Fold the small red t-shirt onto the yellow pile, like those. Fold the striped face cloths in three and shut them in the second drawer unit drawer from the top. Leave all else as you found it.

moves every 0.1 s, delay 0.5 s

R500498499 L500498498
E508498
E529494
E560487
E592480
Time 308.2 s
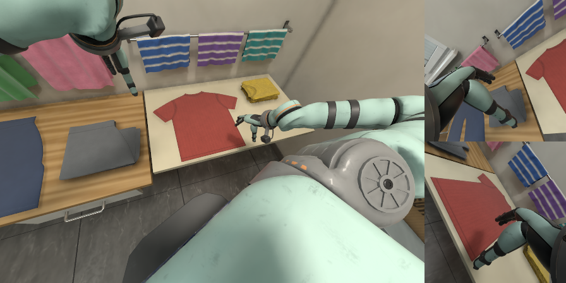C559 R544617333500600500436500577081t513490603i518589604m503590605e620540289 L454557323500600500563500423080t513510603i518411604m503410605e412525256 E460553

E620474
E639470
E649468
L499499499 E648468
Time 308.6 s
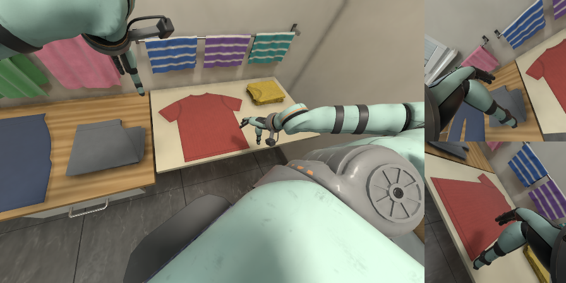C558 R555618327500600500445500584081t513490603i518589604m503590605e626540276 L464557327500600500555500416080t513510603i518411604m503410605e415525265 E466552

E636470
E614475
E584482
E550489
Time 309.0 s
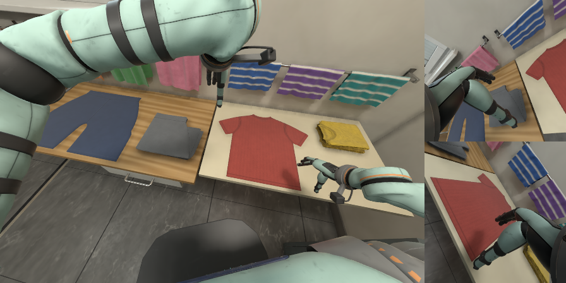C552 R599620281500600500498500600081t513490603i518589604m503590605e631542200 L522559330500600500502500400080t513510603i518411604m503410605e448527304 E499545

hold
hold
hold
hold
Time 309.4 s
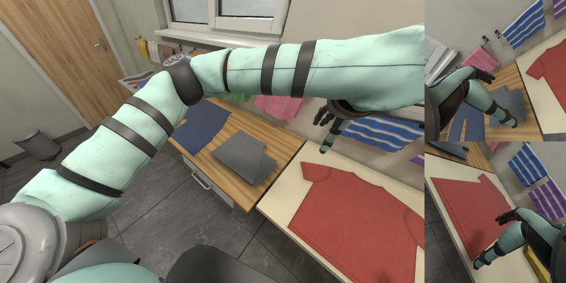C544 R612623223500600500549500587081t513490603i518589604m503590605e599545136 L570562304500600500451500413080t513510603i518411604m503410605e494530319 E530538

hold
hold
E502500
E517496
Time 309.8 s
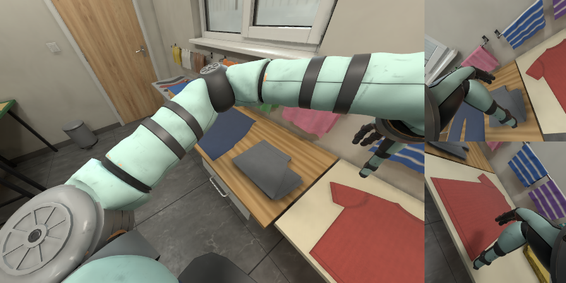C543 R612623213500600500556500583081t513490603i518589604m503590605e591545128 L577562297500600500443500417080t513510603i518411604m503410605e501530319 E534537

E545490
E580482
E609476
E627472
E629472
E616474
E590480
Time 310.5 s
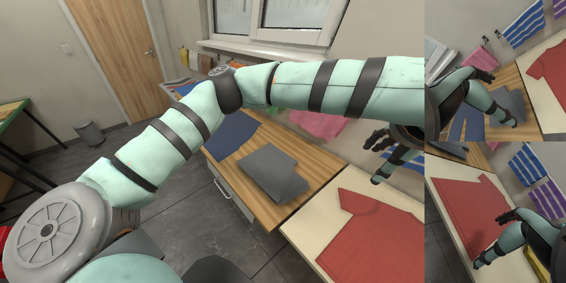C541 R609624201500600500565500576081t513490603i518589604m503590605e580546119 L584563288500600500435500424080t513510603i518411604m503410605e511531318 E541536

E555488
hold
hold
hold
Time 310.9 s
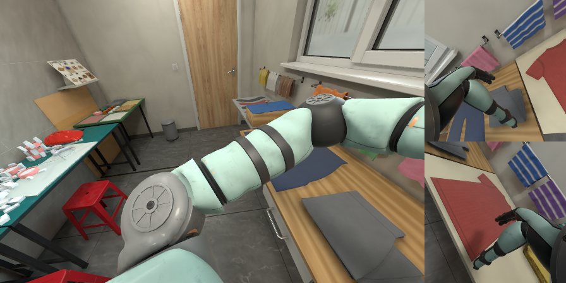C531 R580628148500600500595500532081t513490603i518589604m503590605e513550093 L603567236500600500405500468080t513510603i518411604m503410605e556535299 E571529

hold
hold
hold
E499500
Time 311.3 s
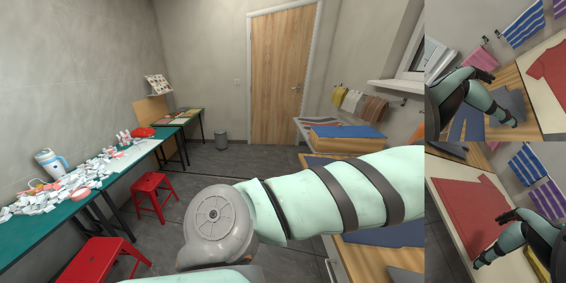C526 R558630131500600500600500507081t513490603i518589604m503590605e479552094 L602569211500600500400500493080t513510603i518411604m503410605e572537283 E586526

E491500
E475501
E454502
E432502
E410503
E389503
E370504
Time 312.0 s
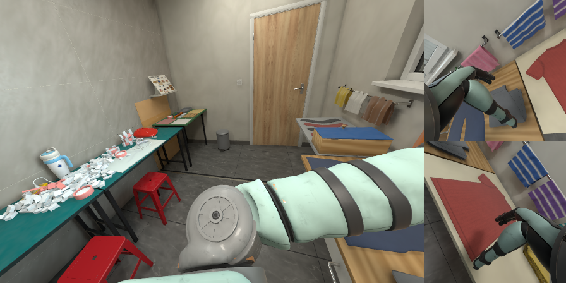C526 R560630132500600500600500509081t513490603i518589604m503590605e481552094 L603569212500600500400500491080t513510603i518411604m503410605e571537284 E585526

E354505
E341506
E331506
E323506
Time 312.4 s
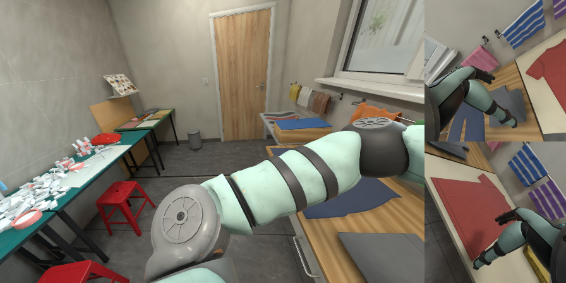C529 R586629154500600500592500539081t513490603i518589604m503590605e523551094 L602568244500600500408500461080t513510603i518411604m503410605e550536303 E567526

E319506
E318506
E321506
E327506
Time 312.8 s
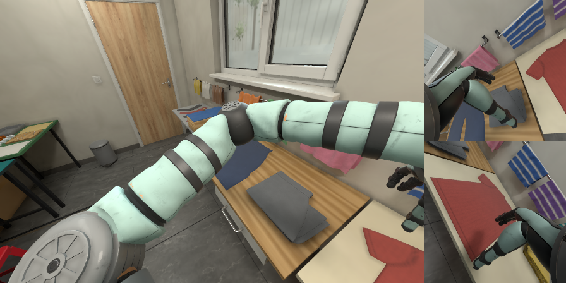C534 R612627220500600500550500587081t513490603i518589604m503590605e598549134 L571566302500600500450500413080t513510603i518411604m503410605e494534317 E530528

E336505
E348505
E363504
E381504
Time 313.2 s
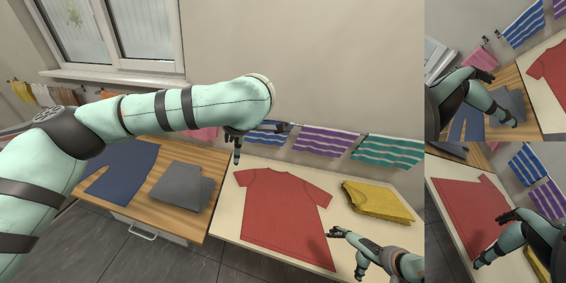C536 R583626302500600500473500596081t513490603i518589604m503590605e634548231 L496565329500600500527500404080t513510603i518411604m503410605e431533285 E484529

E401503
E423503
E446502
E469501
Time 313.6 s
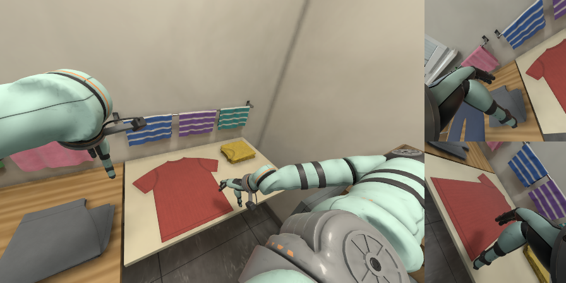C534 R513626337500600500417500555081t513490603i518589604m503590605e598549318 L429566301500600500583500445080t513510603i518411604m503410605e409534225 E443531

hold
hold
hold
hold
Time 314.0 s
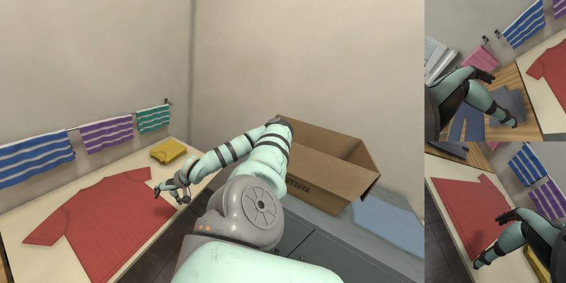C532 R466627332500600500401500515081t513490603i518589604m503590605e551549350 L405566264500600500599500485080t513510603i518411604m503410605e418534187 E418531

hold
hold
E501501
E514504
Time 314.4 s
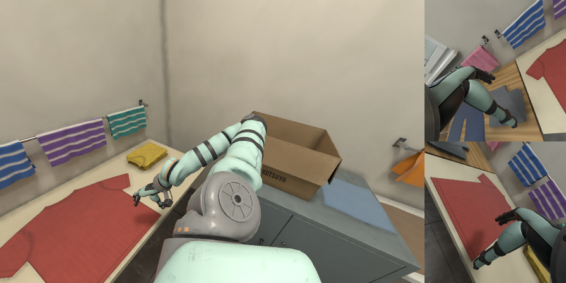C532 R458627329500600500400500508081t513490603i518589604m503590605e542549354 L402567257500600500600500492080t513510603i518411604m503410605e421535180 E414531

E538511
E568520
E598530
E624538
E644543
E655546
E656547
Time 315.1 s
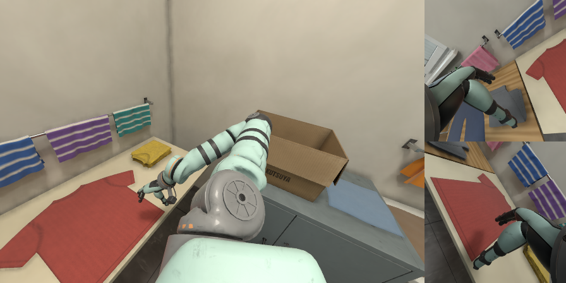C533 R464627331500600500401500513081t513490603i518589604m503590605e549549351 L404566262500600500599500487080t513510603i518411604m503410605e419534185 E417532

E649545
E633540
E610533
E580524
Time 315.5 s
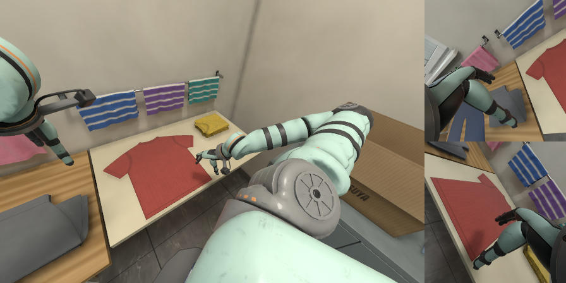C547 R527621336500600500425500566081t513490603i518589604m503590605e609544306 L439561311500600500575500434080t513510603i518411604m503410605e409529239 E451542

E547514
hold
hold
hold
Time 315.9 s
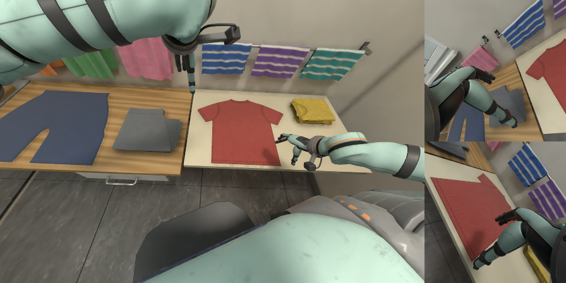C560 R586617302500600500478500598081t513490603i518589604m503590605e634539229 L501556334500600500522500402080t513510603i518411604m503410605e434524294 E487554

hold
hold
hold
hold
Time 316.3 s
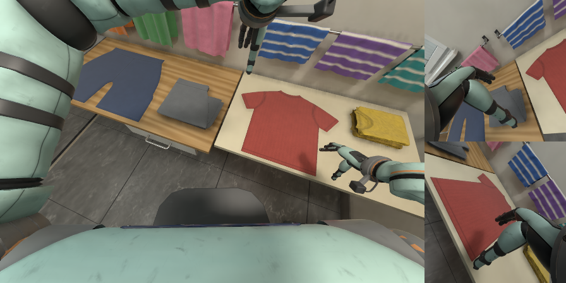C564 R600616283500600500500500600081t513490603i518589604m503590605e631538202 L523555333500600500500500400080t513510603i518411604m503410605e449523308 E500557

Re498515493
Re496528484
Re494533483
Rt500501500i500499500m500499500e492536483 Lt500499500i500501500m500501500
R497497505500499500500t500506501i500494501m500493500e497528495 L497501496500503500500t500494501i500506501m500507500
R495496513500497500500t500511501i500489501m500488500 L494505493500506500500t500489501i500511501m500512500
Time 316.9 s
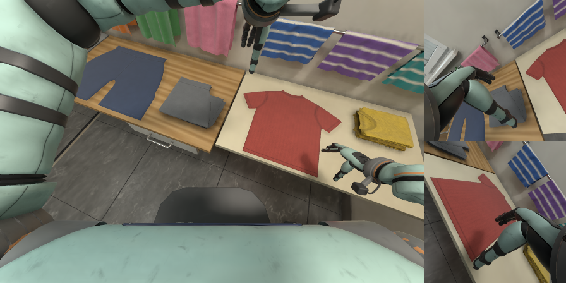C564 R600616283500600500500500600081t513490603i518589604m503590605e631540199 L524555333500600500500500400080t513510603i518411604m503410605e449523308 E500557

R492494523500495500500t500515501i500486501m500488500 L491510489500511500500t500485501i500514501m500512500
R488493531500494500500t500513500i500488500m500488500 L489515486500515500500t500487500i500512500m500512500
R486492535500493500500t500511500i500489500m500488500 L488516484500516500500t500489500i500511500m500512500
R485491535501493500500t500506500i500494500 L488516484500517500500t500494500i500506500
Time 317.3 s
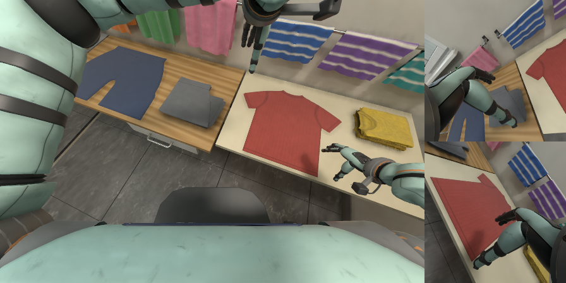C564 R600615284500600500499500600081t513492604i518586605m503587605e628554194 L523555332500600500498500400080t513508604i518414605m503413605e448524308 E500557

R484491534501493500500t500511499i500494499m500497499 L490516483499517500500t500489499i500506499m500503499e482531502
R483492532501493500500t500502500i500498500m500498500 L490516483499517500500t500498500i500502500m500502500
R484492532501493500500t500502500i500497500 L491515485500517500500t500498500i500503500
R483493531501493501500t501513498i500490499m500493499 L491515486500517500500t501487498i500510499m500507499
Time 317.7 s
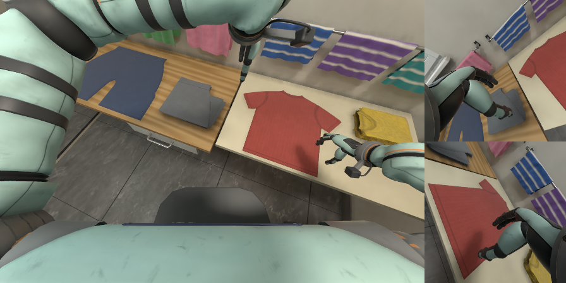C564 R595613297500600499490501600051t513508605i518570606m503572605e634552211 L519562327500600501478500402051t513492605i518430606m504428605e440532310 E500557

R481493530501493501500t500501500i500498500m500497500 L492516486499517500500t500499500i500502500m500503500
R478494529501492500500 L493516486499517500500
R477495528500492500500 L493515487500517500500e488532494
R476495527500492500500i500502500 L493515488500517500500i500498500
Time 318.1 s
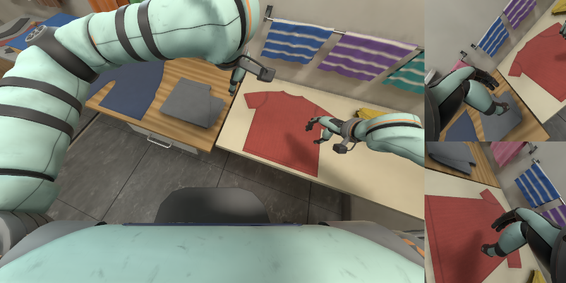C564 R589611312501600500480500598040t513514604i518566605m503567605e636546232 L516569320500600501453501412040t513486604i518434605m504433605e433545310 E500557

R475496526501492500500 L494515489500517500500
R475497524501493500500 L494515489500517500500
R474497522501493501500 L495515489500517500500
R473497522501493501500 L496514490500517500500
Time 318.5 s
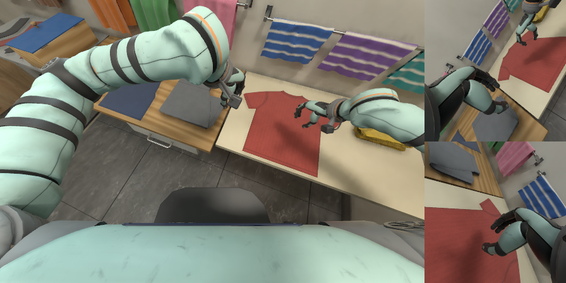C564 R580609325500600500469501595035t513516604i518563605m503564605e634557246 L513577314500600500431500427035t513484604i518437605m504436605e427558308 E500557

R472498522501493500500 L497514490499517500500e495523489
R471498522501494500500 L497515491499517500500e497523489
R470498522501494500500 L497515491500517500500
R469498522501493500500 L498514491500517500500
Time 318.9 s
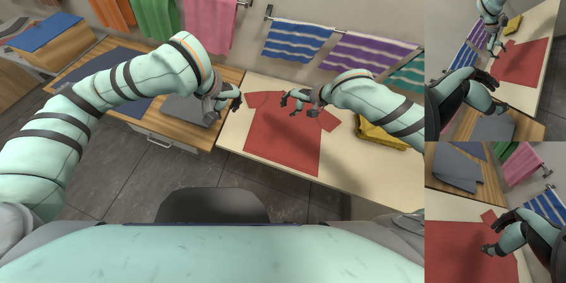C564 R570608336500600500458500591037t513515604i518564605m503564605e628566260 L511584310500600501415500448036t513485604i518436605m504436605e422568304 E500557

R469498521501493500500 L499513491500517500500
R468498520500493500500 L499514491500517500500
R466498520500494500500 L499514492500517500500
R465498520501494500500 L500514492500517500500
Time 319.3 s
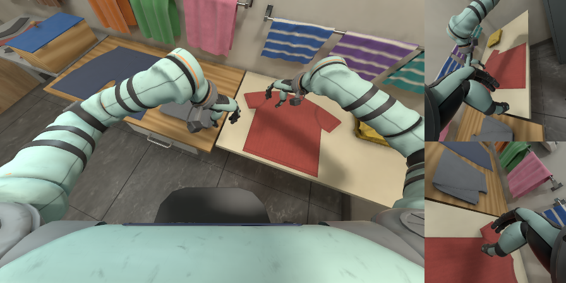C564 R559608346500600500450500587037t513515604i518564605m503564605e621571270 L510590306500600500405500469036t513485604i518436605m504436605e421576300 E500557

R465498518501493500500 L501513492500517500500e505512494
R464498517501493500500 L501513493500517500500
R469499514501494500500 L502511494500514500500
R477498510501496501500 L501508496500510500500
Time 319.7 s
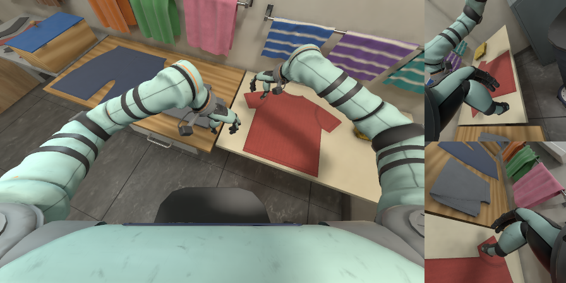C564 R543608357500600499440501580037t513515604i518564605m503564605e607574286 L510598303500600500400500498036t513485604i518436605m504436605e420583296 E500557

R486498505 L501504497500506500500
hold
R500498499501500500500
R500498499
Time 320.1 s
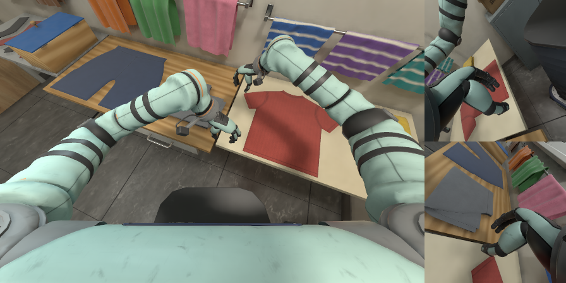C564 R528608365501600499432501573037t513515604i518564605m503564605e594574295 L511604300500600500403500523036t513485604i518436605m504436605e423587294 E500557

hold
hold
R500498499
R500497498 L499497499
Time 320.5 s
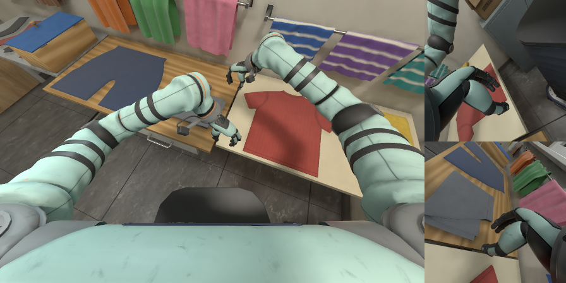C564 R525608366500600500431500572037t513515604i518564605m503564605e590574296 L511605299500600500404500528036t513485604i518436605m504436605e423588294 E500557

hold
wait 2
B502495500
B507483500
B512469500
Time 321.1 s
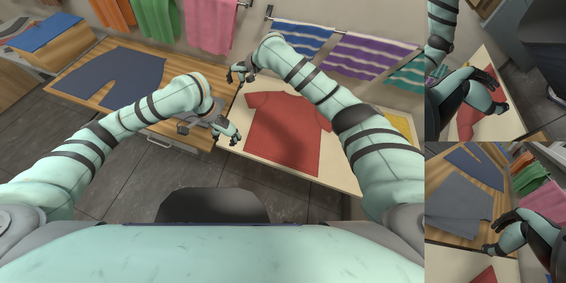C564 R525608366500600500431500572037t513515604i518564605m503564605e591574296 L511605299500600500404500528036t513485604i518436605m504436605e423587294 E500557

L507500501 B516458500
B519452500
B520451500
B518455500
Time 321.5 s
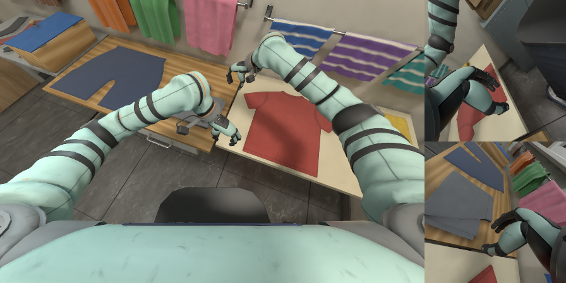C564 R526607367501600501431500572037t513515604i518564605m503564605e593574298 L511605300501600500404501528036t513485604i518436605m504436605e426588295 E500557

B514464500
B509476500
hold
hold
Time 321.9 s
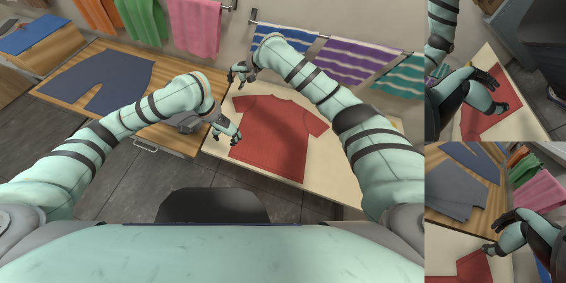C564 R525608366499600500431499572037t513515604i518564605m503564605e589574296 L510605299500600500404500528036t513485604i518436605m504436605e422587294 E500557

hold
hold
hold
hold
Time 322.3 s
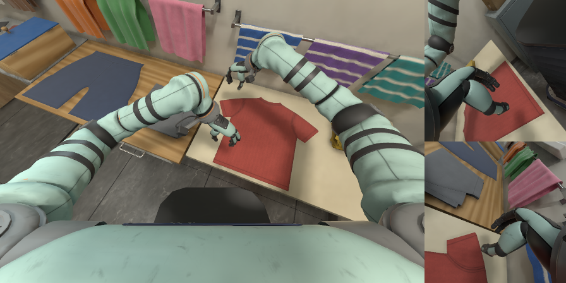C565 R523608366499600500431499572037t513515604i518564605m503564605e588574296 L509605299500600500404500528036t513485604i518436605m504436605e420587293 E500557

hold
hold
hold
hold
